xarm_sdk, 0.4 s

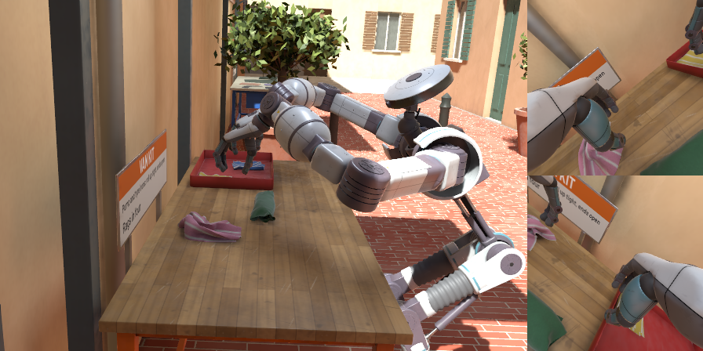R 770 -118 1022, 9 1 -100, 98 18 9, 51, tips 21 22 153, 30 94 155, 6 94 155. L 792 163 1024, 9 -1 -100, -98 17 -9, 51, tips 21 -22 153, 30 -94 155, 6 -94 155. Base. Camera 700 1898 1459, 0 -97 -26, -100 -1 4
right.set_servo_cartesian([770.5, -118.0, 1022.2, 175.0, 0.2, 100.4])
right.set_gripper_position(366)
right.move_thumb(21.3, 22.1, 153.2)
right.move_index(30.2, 93.8, 154.8)
right.move_middle(5.5, 93.7, 154.9)
left.set_servo_cartesian([792.2, 163.3, 1024.4, -174.7, 0.5, -99.9])
left.set_gripper_position(364)
left.move_thumb(21.3, -22.2, 153.3)
left.move_index(30.3, -93.5, 154.8)
left.move_middle(5.7, -93.6, 155.0)
base.move(0.0, 0.0, 0.0)

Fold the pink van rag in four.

right.set_servo_cartesian([770.8, -117.9, 1021.9, 175.0, 0.1, 100.4])
right.set_gripper_position(367)
right.move_thumb(21.0, 21.6, 153.2)
right.move_index(30.2, 94.4, 154.8)
right.move_middle(5.6, 93.3, 154.8)
left.set_servo_cartesian([792.5, 163.3, 1024.0, -174.7, 0.5, -99.9])
left.set_gripper_position(363)
left.move_thumb(21.0, -22.1, 154.0)
left.move_index(30.2, -93.0, 154.8)
left.move_middle(5.7, -93.7, 155.0)
base.move(-1.8, 68.7, 0.0)
